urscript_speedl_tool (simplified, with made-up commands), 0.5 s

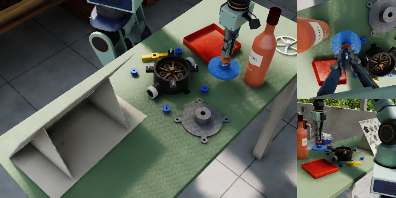R 266 834 914, -1 100 0, -70 -1 -71, 9. Camera 992, 0 77 64, 100 0 0

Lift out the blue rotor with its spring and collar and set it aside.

speedl(in_tool([0.002, -0.005, 0.130, 0.00, 0.00, 0.00]), a=5)
rq_move(255)
